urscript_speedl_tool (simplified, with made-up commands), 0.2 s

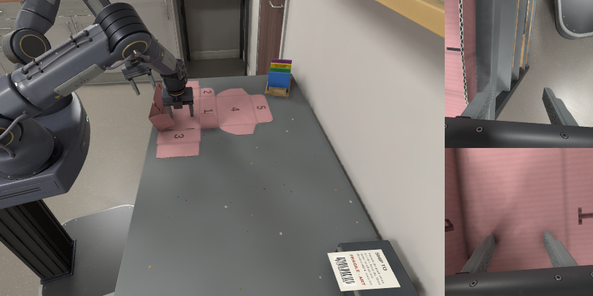R -180 612 899, -2 97 25, 100 0 7, 70. L -355 603 1081, 22 97 -7, -97 21 -7, 70. Base. Camera 629, -2 66 75, 100 3 0

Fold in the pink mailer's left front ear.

right: speedl(in_tool([0.000, 0.000, 0.000, 0.00, 0.00, 0.00]), a=5)
right: rq_move(93)
left: speedl(in_tool([-0.008, -0.132, 0.026, 0.00, 0.00, 0.00]), a=5)
left: rq_move(92)
set_base([0.000, 0.000, 0.00])
